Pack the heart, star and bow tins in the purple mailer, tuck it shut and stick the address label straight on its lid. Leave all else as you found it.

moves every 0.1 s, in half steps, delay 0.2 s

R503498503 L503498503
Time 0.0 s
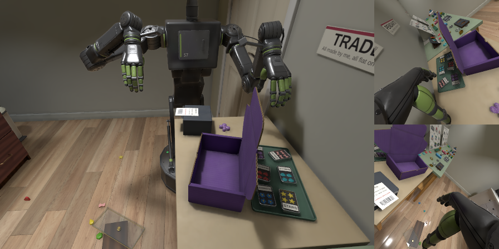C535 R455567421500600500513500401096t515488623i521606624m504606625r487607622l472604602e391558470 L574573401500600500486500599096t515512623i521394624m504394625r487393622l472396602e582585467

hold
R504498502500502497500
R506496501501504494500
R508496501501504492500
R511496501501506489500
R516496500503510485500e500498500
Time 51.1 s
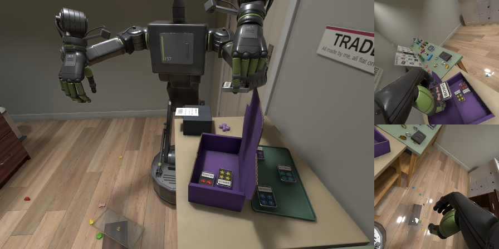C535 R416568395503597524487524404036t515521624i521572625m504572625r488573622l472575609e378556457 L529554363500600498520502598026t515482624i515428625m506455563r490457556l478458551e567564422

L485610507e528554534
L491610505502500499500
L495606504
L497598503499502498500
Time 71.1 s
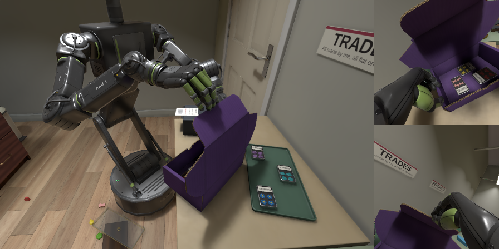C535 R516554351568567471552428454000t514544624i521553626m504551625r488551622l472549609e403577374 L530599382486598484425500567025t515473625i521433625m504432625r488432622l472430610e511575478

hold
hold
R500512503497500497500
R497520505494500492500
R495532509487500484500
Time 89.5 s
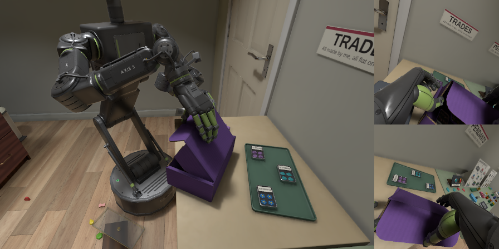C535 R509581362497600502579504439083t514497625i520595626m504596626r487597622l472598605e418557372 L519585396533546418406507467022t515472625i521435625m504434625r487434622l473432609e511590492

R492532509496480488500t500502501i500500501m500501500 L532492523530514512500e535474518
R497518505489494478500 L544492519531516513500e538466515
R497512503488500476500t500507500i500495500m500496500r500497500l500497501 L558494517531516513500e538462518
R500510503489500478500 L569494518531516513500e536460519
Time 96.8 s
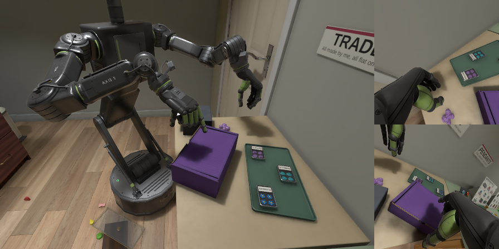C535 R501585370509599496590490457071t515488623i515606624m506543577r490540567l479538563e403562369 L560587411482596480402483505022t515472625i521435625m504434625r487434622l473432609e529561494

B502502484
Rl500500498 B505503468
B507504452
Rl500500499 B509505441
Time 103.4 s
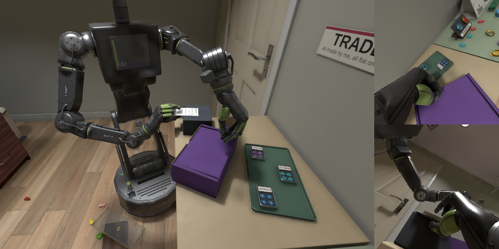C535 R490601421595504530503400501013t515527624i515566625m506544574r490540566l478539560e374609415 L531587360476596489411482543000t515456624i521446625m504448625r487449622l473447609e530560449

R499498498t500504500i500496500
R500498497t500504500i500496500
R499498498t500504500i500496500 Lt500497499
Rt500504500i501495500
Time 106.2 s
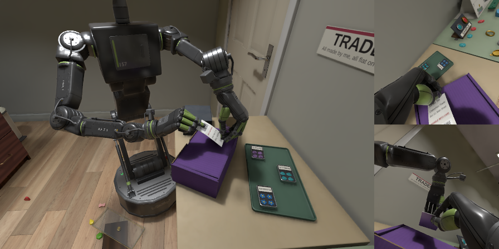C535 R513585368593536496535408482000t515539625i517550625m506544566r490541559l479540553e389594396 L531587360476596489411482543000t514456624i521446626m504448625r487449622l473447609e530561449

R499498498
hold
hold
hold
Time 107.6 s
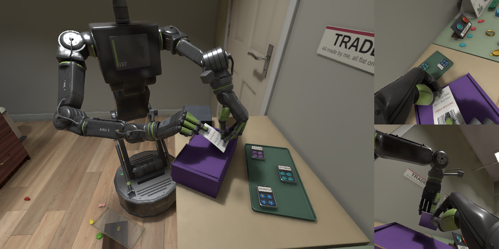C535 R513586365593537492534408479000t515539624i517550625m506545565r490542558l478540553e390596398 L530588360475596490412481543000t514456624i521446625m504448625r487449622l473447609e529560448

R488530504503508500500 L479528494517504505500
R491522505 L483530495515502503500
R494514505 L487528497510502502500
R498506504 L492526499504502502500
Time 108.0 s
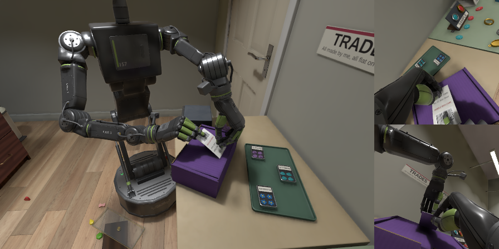C535 R511592366592537487534409476000t515539624i517550625m506545565r490542558l478540553e389601403 L527594359472596503414473543000t514456624i521446625m504448625r487449622l473447609e523559443

L497524503503500500500
R500498503 L498518504
L498512504
L498510504
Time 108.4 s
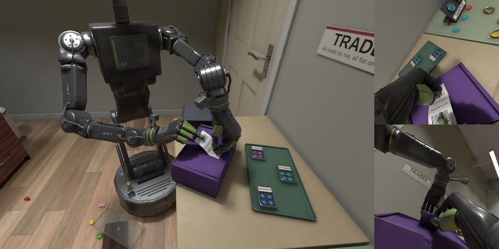C535 R511594366592537487534409476000t515539624i517550625m506545565r490542558l478540553e389602404 L525599358471595507414471542000t514457624i521448625m504448625r487449622l473447609e521560442

hold
L498510504i500499500
hold
Lt501496499
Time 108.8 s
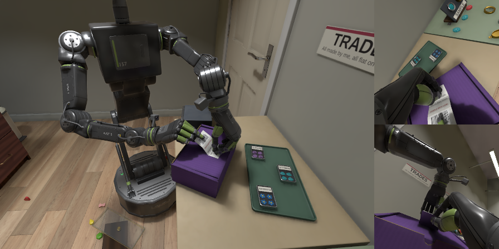C535 R511594366592537487534409476000t515539624i517550625m506545565r490542558l478540553e389602404 L525599358471596506414471542000t514457624i521449624m504449624r487449622l473447609e521560442

Rt501506498
Rt500502499i500500501 Lt501497498
Rt500499500i500501500
Rt500497500i499503501 Li501498501
Rt500494500i499504501 Lm500499501
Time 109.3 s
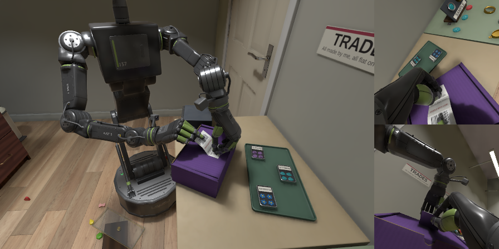C535 R511593366592537487534409476000t515539624i517551625m506545565r490542558l478540553e389602404 L525599358471596506414472542000t514458624i521449624m504450624r487449622l473447609e521560442

Rt500489500i499511500m500499504r500500502l500499502
Rt500488500i499509500m500500506r500500504l500499504
Rt500490500i499506499m500499506r500499504 Lt500497499
Rt500494500m500499504r500500503l500500503
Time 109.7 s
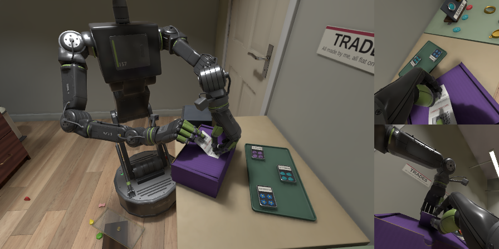C535 R511593366592537487534409476005t515531624i516558626m506544568r490542559l478540554e389602404 L525599359471596506414472542000t514458623i522449624m504450624r487449622l473447609e521560442

Rm500499503r500500502l501500502
Rt500499500m500500502r500500502
Rt500501500r500500502l501500502
Rt500502500
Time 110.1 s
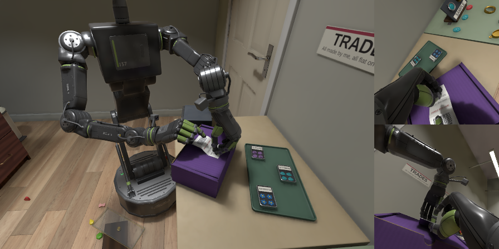C535 R511593366592537487534409476014t515523624i515561625m506543573r490541563l478539558e389602404 L525599359471596506414472542000t514458623i522449624m504450624r487449622l473447609e521560442

R497498503t500503500r500499501
R495498504t500503500r500499501
R491498505
R487498506t500502500
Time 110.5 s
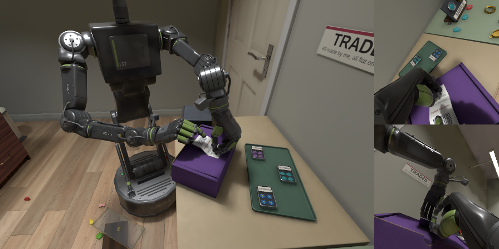C535 R511593366592537487534409476012t515525624i515562625m506544574r490541565l479539559e389602404 L525599359471596506414471542000t514458623i522449624m504450624r487449622l473447609e521560442

R479496509t501503500
R473496514 Li501496502m500498501
R464498516496500501500t502504500
R459500516491500502500 Lt500497499
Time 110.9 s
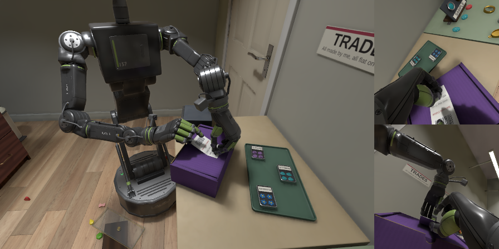C535 R508594368592537487534409476011t514526625i515562625m506544574r490541566l479539560e385603405 L525599358471595506414471542000t514459624i521451624m504451624r487449622l473447609e521560442

R455502514485500504500
R458508508479500506500
R470508504481498505500
R481506502485498504500
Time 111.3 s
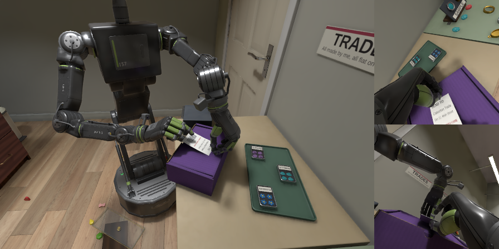C535 R499594370591538483536408484008t515530625i515562625m506544574r490541566l479539560e376604406 L525599359471596506414471542000t514459624i522451624m504450624r487449622l473447609e521560442

R491500502t500500499
Rt500499499
hold
R501498502 Li501495502
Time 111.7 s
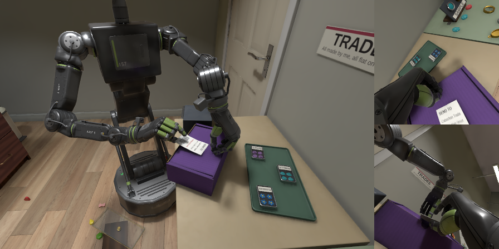C535 R495596371590539481538408492008t516530624i515562625m506544574r490541566l479539560e373603405 L525599358471596506414471542000t514459624i522451624m504451624r487449622l473447609e521560442

Rt500499500
Rt500499501
hold
hold
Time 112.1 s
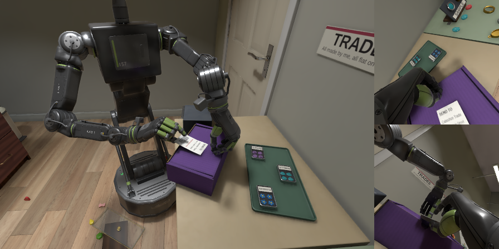C535 R495596371590539481538408492009t515529624i515562625m506544574r490541566l479539560e373602405 L525599358471596506414471542000t514459624i522451624m504451624r487449622l473447609e521560442

Li501494502
R503500500
hold
hold
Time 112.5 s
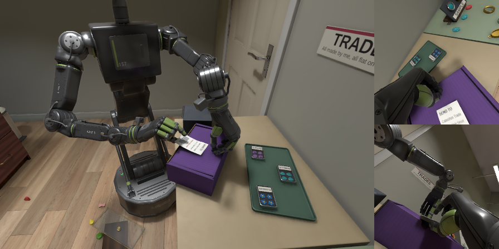C535 R495596370590539481538408492010t515528625i515562625m506544574r490541566l479539560e373602405 L525599358471596506414471542000t514459624i522451624m504450624r487449622l473447609e521560442

hold
Rt500501500i501495500
hold
Ri501495500
Ri500495500
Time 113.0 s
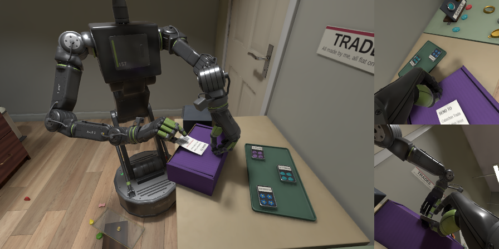C535 R496596370590539481538408492008t515529624i516559625m506544574r490541566l479539560e373602405 L525599358471596506414471542000t514459624i522451624m504450624r487449622l473447609e521560442

Ri500496500
Ri500495500
Rt500504499i501497499
Rt500507498i501495497m500500497r500500497l500500497
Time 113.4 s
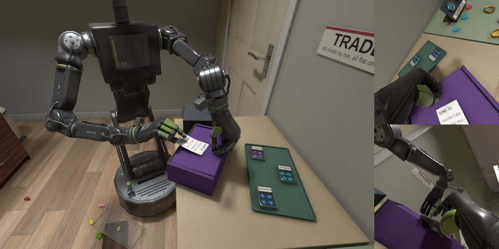C535 R496596370590539481538408492004t515529625i516554626m506544574r490541566l479539560e373602405 L525599358471596506414471542000t514459624i522451624m504450624r487449622l473447609e521560442

Ri501497498
Rt500506499i500497499m500500497r500500497
Rm500500497r500500497l501501498
Rm500500497l501501498
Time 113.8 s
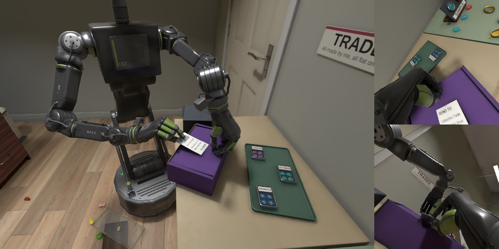C535 R496596370590539481538408492000t515535623i517549624m506544571r490540563l478539557e373603405 L525599358471596506414471542000t514459624i522451624m504450624r487449622l473447609e521560442

Rm500500497r500500497l501501498
Ri500497499m500500497r500501498l500500498
Rr500501498
Rm500501498l500500499
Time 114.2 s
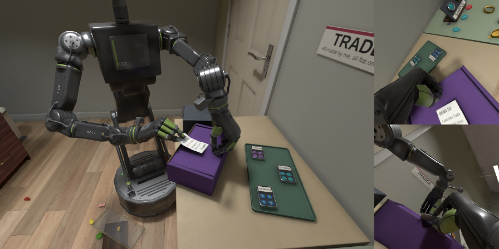C535 R496596370590539481538408492000t515536623i517549624m506544568r490541560l479540555e373603405 L525599358471596506414471542000t514459624i522451624m504450624r487449622l473447609e521560442

R501498502t500503499r500501499
hold
R503496500
R504490499
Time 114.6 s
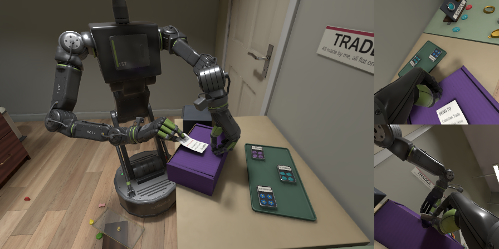C535 R496596370590539481538408492000t515536623i517549624m506545565r490542558l478540553e373603405 L525599358471596506414471542000t514459624i522451624m504450624r487449622l473447609e521560442

R506484501
R508478501
R510476500
R512474498
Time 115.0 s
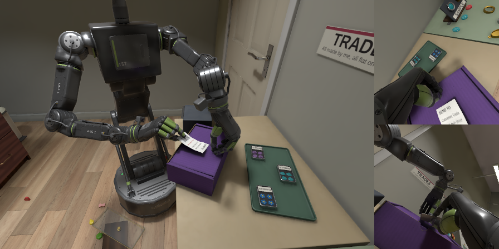C535 R497594370590539481538408492000t515536623i517549624m506545565r490542558l478540553e374602404 L525599358471596506414471542000t514459624i522451624m504450624r487449622l473447609e521560442

R512476498
R510482500
R506488501
hold
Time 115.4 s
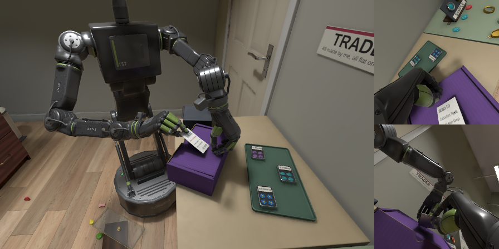C535 R499589369590539481538408492000t515536623i517549624m506545565r490542558l478540553e376600401 L525599358471596506414471542000t514459624i522451624m504450624r487449622l473447609e521560442

R501496502
hold
hold
hold
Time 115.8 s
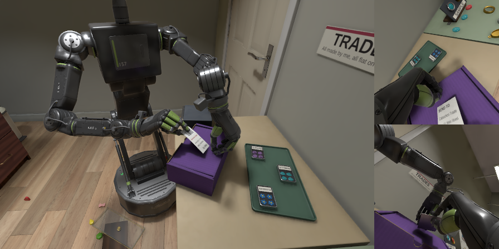C535 R500588369590539481538408492000t515536623i517549624m506545565r490542558l478540553e376599401 L525599358471596506414471542000t514459624i522451624m504450624r487449622l473447609e521560442

L501502504
L501496504500502500500
R500494503 L499486506499508498500t500498498
R500492503 L498480507496516498500t500498499
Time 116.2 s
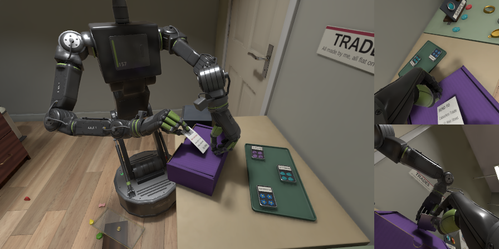C535 R500588369590539481538408492000t515536623i517549624m506545565r490542558l478540553e376599401 L525599358471596507414471543000t514459623i522449625m504449625r487449622l473447609e521560442

R501490502i501497499 L496480508495524497500t500497499i500501500
R503492500503500500500 L495484509493532495500i499502499
R506494501507500499500 L495488509492536494500t499497499i499503499
R509498498510500497500 L495490509492538494500t499497499
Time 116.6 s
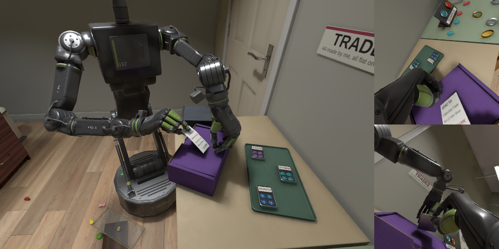C535 R500586369590539482538408490000t515536623i518549624m506545565r490542558l478540553e376599400 L524595360476597508424476561000t514457622i522447625m504448625r487449622l473447609e525561445

R513498497512500496500 L496492508492536494500t499499500i500501500
R513498497513500497500 L496490508492536494500e522502521
R510498497512500498500 L495490509492538494500
R510498497512500498500 L495488509491538495500i499502499
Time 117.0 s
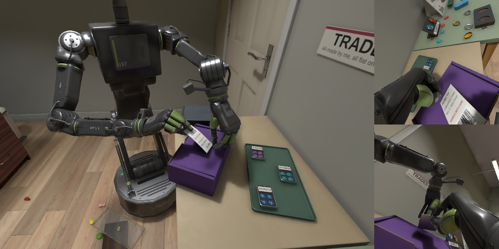C535 R503586368591539485536408483000t515536623i518549624m506545565r490542558l478540553e379600401 L524594361483598508440483578000t514457623i522447626m504448625r487449622l473447609e530563450

R513498497513498497500t501503500 L493490511492538496500
R513498497513498497500 L495490509492538494500t499498500
R510500497512500498500 L495492509492536494500
R510498497512500498500t500504499i500496499 L495492509492536494500
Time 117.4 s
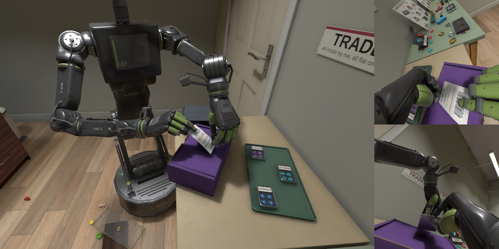C535 R506587367592538490535410474000t516536624i518549624m506545565r490542558l478540553e382599400 L523592363490599506468491594000t513457623i521447625m504448625r487449622l473447609e534564454

R510496497510500497500 L495490509492538494500
R507498499507500496500i500495499 L494490508493536495500
R503498500506500498500t501505499 L494492508493532495500t500498499i499502499
R500498500i501495498 L494492508493528495500
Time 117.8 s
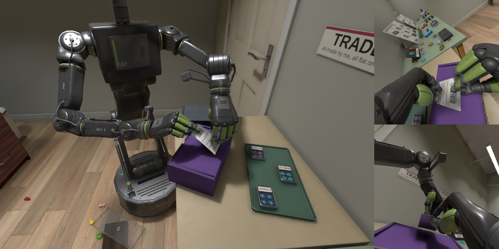C535 R508587366593537492533411468000t515536624i517549625m506545565r490542558l478540553e385599401 L523591364496600503491497600000t513457623i521447625m504448625r487449622l473447609e537565458

L497494505496520498500
Rt501506498i501495498 L498496504499510498500
L498498504499504498500t500497500
hold
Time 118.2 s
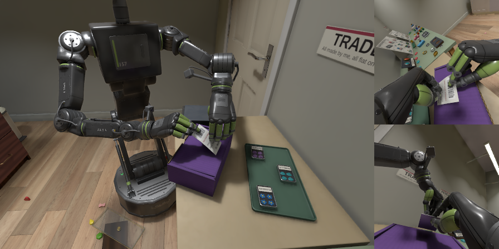C535 R508587366593537493533412466000t515536624i517548624m506545565r490542558l478540553e385600401 L522590365498600500507500600000t513457623i521447625m504448625r487449622l473447609e538565459

hold
Li500503499
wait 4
R497498503
hold
hold
hold
R498500501 L496498501
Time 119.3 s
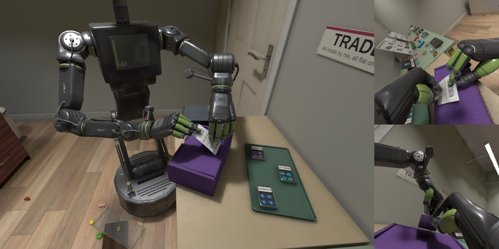C535 R508587366593537493533412466000t515537624i517548625m506545565r490542558l478540553e385600401 L522590365499600500507500600000t513456624i521447625m504448625r487449622l473447609e538565460

R498506501500498500500 L494500502
R496514501 L494504502
R496520501502498499500 L494508502
R494522502 L491510502500498500500
R494522505 L490510500
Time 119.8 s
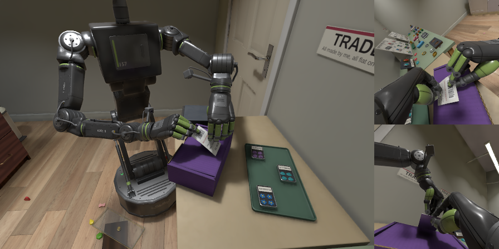C535 R508589366593537494533412467000t515537624i517548625m506545565r490542558l478540553e385600401 L522591365499600500507500600000t513456624i521447625m504448625r487449622l473447609e538566460

R493522504 L491510502
R493518504 L494514502
R495510504 L495518504
R497504503 L497522503
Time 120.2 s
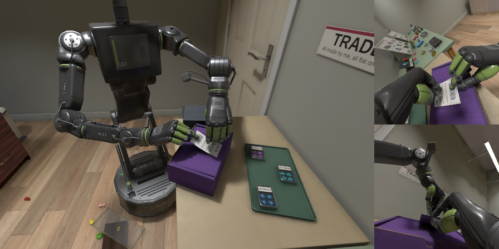C535 R507594367593537495533412466000t515537624i517548625m506545565r490542558l478540553e384601403 L520594365498600500507500600000t513456624i521447625m504448625r487449622l473447609e537568460

L497522503t500497499
L497522503
L497520503
L500518503
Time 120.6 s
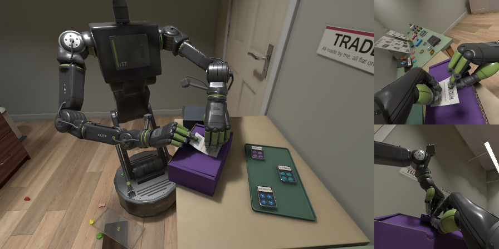C535 R506596367593537495533412466000t515536624i517548625m506545565r490542558l478540553e384602403 L519598365498600500507500600000t513456624i521447625m504448625r487449622l473447609e537570461

L500518503t501495498i500503499m500502499
hold
hold
Rt501504499i500498499
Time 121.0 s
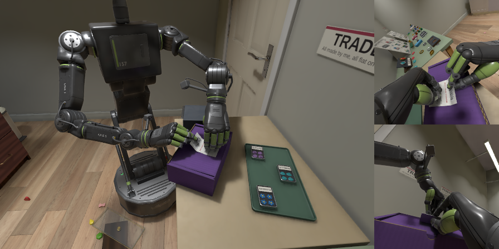C535 R506596367593537494533412466000t515535624i517548624m506545565r490542558l478540553e384601403 L519599365498600499507501600000t513456624i521448625m504448625r487449622l473447609e537570461

Rt500501500i500499500 Lt502494499
Rt500498500i500502500
Rt501496500i500504500
Rt501495499i499510500m500499502r500500502l500500502
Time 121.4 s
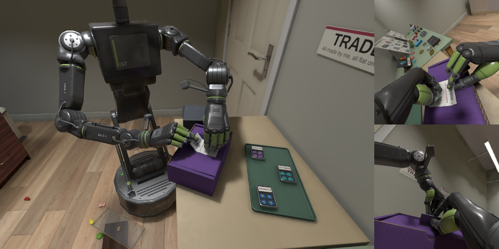C535 R506596367593537495533412466000t514534625i517549625m506545565r490542558l478540553e384601403 L519599365498600499507501600000t513456624i521448625m504448625r487449622l473447609e537570461

Ri498513501m500499505r500498503l500500503
Rt502498500m500500506r500497504l500500503
Ri499506500m500500502r500498503
R500498500t503500500m500500502r500500502l500500502
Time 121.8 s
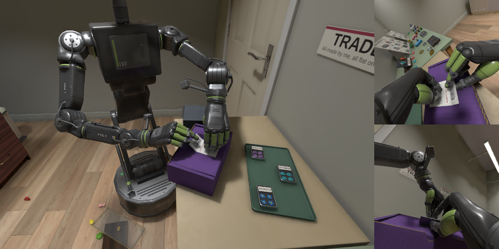C535 R506595367593537495533412466009t514528624i516559625m506544570r490540561l478540556e384601403 L519599365499600499507501600000t513455624i521447625m504448625r487449622l473447609e537570461

Rm500499503r500500502
R498496501r500500502
R498496501t502501500m500500502r500500502l500500501
R498496501r500501502l501499502
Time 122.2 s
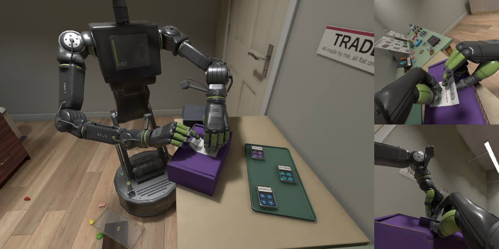C535 R506595367593537495533412466010t515527624i516561625m507543573r490539564l478540558e384601403 L519599365499600499507501600000t513455624i521447625m504448625r487449622l473447609e536570461

Rt503502500
Rt503503500
hold
hold
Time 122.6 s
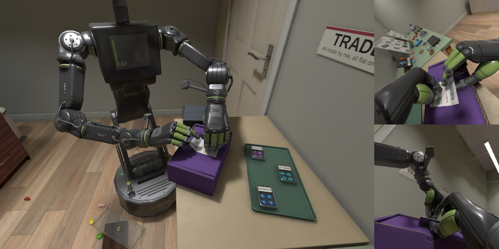C535 R506595367593537495533412466010t515527624i516561625m507543574r490540566l479539560e384601403 L519599365499600499507501600000t513455624i521447625m504448625r487449622l473447609e536570461

R497498503t502502500
R494498502t502502500
R491498502t499503500
R490498503
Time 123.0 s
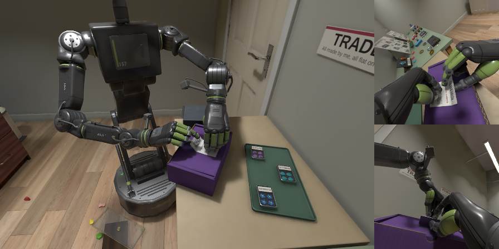C535 R506595367593537495533412466008t517530624i516561625m507543574r490540566l479539560e384601403 L519599365499600499507501600000t513455624i521447625m504448625r487449622l473447609e536570461

R488500504t498502500
R488500504
R488500504
R487498506
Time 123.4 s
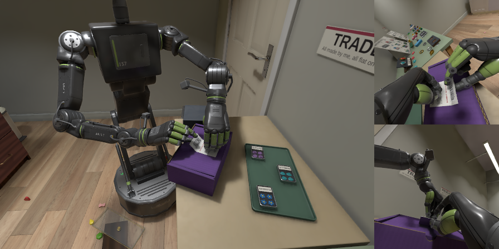C535 R504595368593537495533412466005t515532624i516561625m507543574r490540566l479539560e381602404 L519599365499600499507501600000t513455624i521447625m504448625r487449622l473447609e536570461

R487498506
R489500506
R491500505
hold
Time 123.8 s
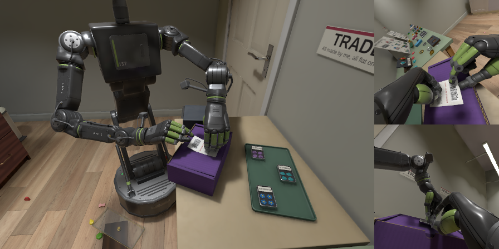C535 R501595369593537495533412466005t515532624i516561625m507543574r490540566l479539560e379602404 L519599365499600499507501600000t513455624i521447625m504448625r487449622l473447609e536570461

hold
R498498501
hold
hold
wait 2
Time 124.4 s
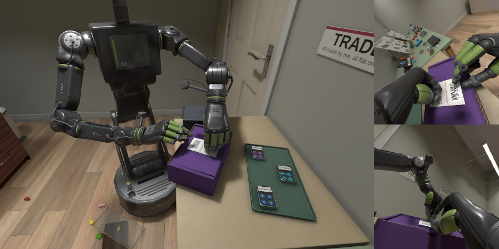C535 R500595369593537495533412466005t515532624i516561625m507543574r490540566l479539560e378603405 L519599365499600499507501600000t513455624i521447625m504448625r487449622l473447609e536570461

R502500499
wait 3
R493498501494500502500 L500514503502498509500t503488496i499507498m500503499
R487500503487498503500 L503510503503498516500t504479490i499512495m501505497
R477500506478498505500 L503506503504500520500t505474487i498515494m501507497
